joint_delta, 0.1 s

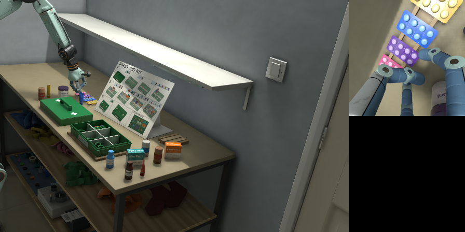R joints 19 39 106 50 11 113, 531 -167 44, 37 -1 -93, -93 0 -37, 38, tips 0 22 119, 26 15 146, -26 15 147. Torso joints 286. Base. Camera -393 -2008 779, 62 69 -38, 77 -62 14

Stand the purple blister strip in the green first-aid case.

R499502499503499496500t500500500i500500500m500500500
